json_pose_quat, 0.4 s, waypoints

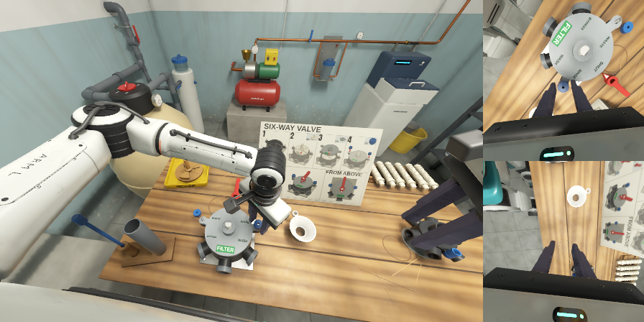R 320 -299 278, 0 0 -100, 98 -19 0, 42. L 357 -7 103, 0 0 -100, 66 75 0, 37. Base. Head 9 46. Camera 149 12 589, 69 11 -72, 16 -99 0
{"right": {"position": [0.320, -0.299, 0.278], "rotation": [0.001, 0.772, 0.636, 0.000], "gripper": 0.042}, "left": {"position": [0.357, -0.007, 0.103], "rotation": [0.002, 0.351, 0.936, 0.001], "gripper": 0.037}, "base": [0.000, 0.000, 0.000], "head": [0.156, 0.804]}

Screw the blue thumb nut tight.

{"left": {"rotation": [0.001, -0.073, 0.997, 0.001]}}
